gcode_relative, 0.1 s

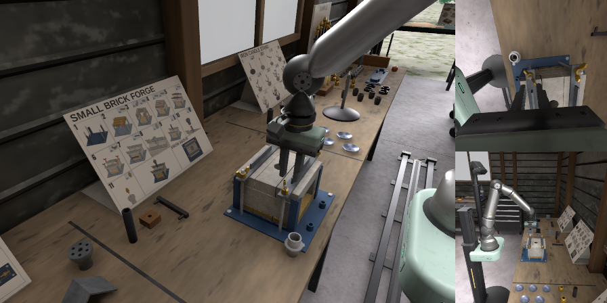R 402 137 178, 0 -1 -100, 100 -5 0, 21. Base. Camera 243 661 556, 45 -73 -52, -85 -53 0

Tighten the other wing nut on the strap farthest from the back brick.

G91 G1 X0.8 Y5.3 Z0.2 A0.0 B0.0 C4.5 S21.1
